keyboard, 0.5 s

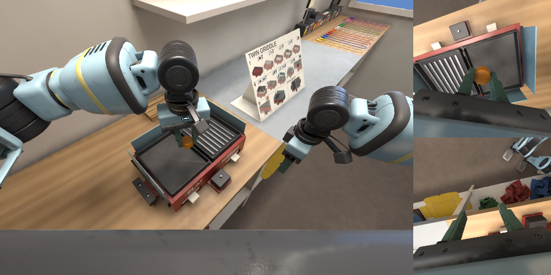R 249 434 268, 0 100 1, -71 0 -71, 66. L -53 355 285, -2 100 0, -96 -1 -26, 30. Base. Head 0 50. Camera 549, 0 77 64, 100 0 0

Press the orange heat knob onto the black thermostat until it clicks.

L> d81 f63 s25 x30
